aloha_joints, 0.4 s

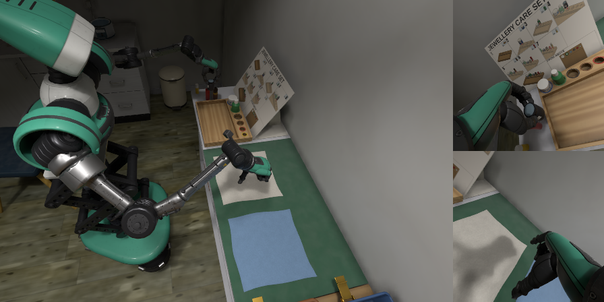R joints 49 36 -22 91 39 -81 13, 620 -273 133, 0 -1 -100, 99 11 0, 72, tips 15 -12 123, 15 105 124, 6 44 75, -10 40 66, -22 39 60. L joints 47 56 -27 107 45 -84 38, 559 319 162, 0 0 -100, -99 -16 0, 25, tips 15 -26 124, 24 -66 125, 6 -66 125, -10 -42 56, -22 -42 51. Torso joints 240. Base. Camera 373 -729 863, 18 62 -76, 98 -22 5
[0.812, 0.974, -0.467, 1.870, 0.788, -1.465, 0.657, 0.26, 0.015, -0.026, 0.124, 0.024, -0.066, 0.125, 0.006, -0.066, 0.125, -0.010, -0.042, 0.056, -0.022, -0.042, 0.051, 0.854, 0.634, -0.388, 1.594, 0.678, -1.418, 0.222, 0.75, 0.015, -0.012, 0.123, 0.015, 0.105, 0.124, 0.006, 0.044, 0.075, -0.010, 0.040, 0.066, -0.022, 0.039, 0.060, 0.240, 0.000, 0.000, 0.000]

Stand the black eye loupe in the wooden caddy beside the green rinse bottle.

[0.983, 0.766, -0.575, 1.655, 0.839, -1.390, 0.346, 0.10, 0.016, -0.045, 0.119, 0.023, -0.057, 0.123, 0.005, -0.056, 0.121, -0.010, -0.043, 0.056, -0.021, -0.042, 0.051, 0.853, 0.634, -0.387, 1.595, 0.679, -1.417, 0.221, 0.75, 0.015, -0.012, 0.123, 0.015, 0.106, 0.124, 0.006, 0.043, 0.075, -0.010, 0.040, 0.066, -0.021, 0.039, 0.060, 0.240, 0.000, 0.000, 0.000]
